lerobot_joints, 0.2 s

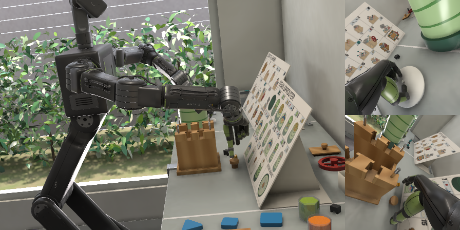R joints 82 51 -92 56 129 -73 -84, 547 -341 68, 0 1 -100, 17 98 1, 96, tips 15 -12 123, 23 105 124, 6 107 125, -10 40 66, -21 39 60. L joints 80 66 -107 117 44 -34 45, 450 216 15, 6 -5 -100, -86 50 -8, 13, tips 17 -27 107, 17 -66 108, 6 -43 74, -10 -40 66, -22 -39 60. Torso joints 446. Base. Camera 488 -1761 583, -9 96 -26, 99 6 -13
{"right_j1.pos": 82.0, "right_j2.pos": 51.1, "right_j3.pos": -92.3, "right_j4.pos": 55.9, "right_j5.pos": 128.8, "right_j6.pos": -73.2, "right_j7.pos": -84.4, "right_grip.pos": 100, "right_thumb_x.pos": 15.0, "right_thumb_y.pos": -12.0, "right_thumb_z.pos": 123.0, "right_index_x.pos": 23.3, "right_index_y.pos": 105.5, "right_index_z.pos": 124.0, "right_middle_x.pos": 6.1, "right_middle_y.pos": 106.6, "right_middle_z.pos": 125.1, "right_ring_x.pos": -9.8, "right_ring_y.pos": 39.6, "right_ring_z.pos": 65.9, "right_little_x.pos": -21.1, "right_little_y.pos": 39.1, "right_little_z.pos": 59.7, "left_j1.pos": 80.0, "left_j2.pos": 66.2, "left_j3.pos": -107.1, "left_j4.pos": 117.4, "left_j5.pos": 43.9, "left_j6.pos": -33.6, "left_j7.pos": 44.6, "left_grip.pos": 13, "left_thumb_x.pos": 17.5, "left_thumb_y.pos": -27.2, "left_thumb_z.pos": 106.7, "left_index_x.pos": 17.3, "left_index_y.pos": -66.3, "left_index_z.pos": 107.7, "left_middle_x.pos": 6.3, "left_middle_y.pos": -43.3, "left_middle_z.pos": 74.1, "left_ring_x.pos": -9.8, "left_ring_y.pos": -40.5, "left_ring_z.pos": 66.2, "left_little_x.pos": -21.6, "left_little_y.pos": -38.8, "left_little_z.pos": 59.9, "t1.pos": 446.0, "forward.pos": 0.0, "left.pos": 0.0, "turn_left.pos": 0.0}

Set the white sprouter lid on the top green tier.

{"right_j1.pos": 82.0, "right_j2.pos": 51.2, "right_j3.pos": -92.3, "right_j4.pos": 56.1, "right_j5.pos": 128.8, "right_j6.pos": -73.2, "right_j7.pos": -84.3, "right_grip.pos": 100, "right_thumb_x.pos": 14.9, "right_thumb_y.pos": -12.3, "right_thumb_z.pos": 123.6, "right_index_x.pos": 23.4, "right_index_y.pos": 105.5, "right_index_z.pos": 123.9, "right_middle_x.pos": 6.2, "right_middle_y.pos": 106.8, "right_middle_z.pos": 125.0, "right_ring_x.pos": -9.9, "right_ring_y.pos": 39.7, "right_ring_z.pos": 65.9, "right_little_x.pos": -21.5, "right_little_y.pos": 39.9, "right_little_z.pos": 59.2, "left_j1.pos": 80.0, "left_j2.pos": 66.5, "left_j3.pos": -106.9, "left_j4.pos": 117.8, "left_j5.pos": 44.0, "left_j6.pos": -33.7, "left_j7.pos": 44.6, "left_grip.pos": 7, "left_thumb_x.pos": 17.2, "left_thumb_y.pos": -31.1, "left_thumb_z.pos": 106.4, "left_index_x.pos": 18.3, "left_index_y.pos": -61.3, "left_index_z.pos": 107.7, "left_middle_x.pos": 5.5, "left_middle_y.pos": -43.4, "left_middle_z.pos": 74.3, "left_ring_x.pos": -9.6, "left_ring_y.pos": -40.5, "left_ring_z.pos": 66.6, "left_little_x.pos": -21.4, "left_little_y.pos": -38.9, "left_little_z.pos": 60.0, "t1.pos": 446.0, "forward.pos": 0.1, "left.pos": 0.1, "turn_left.pos": 0.0}
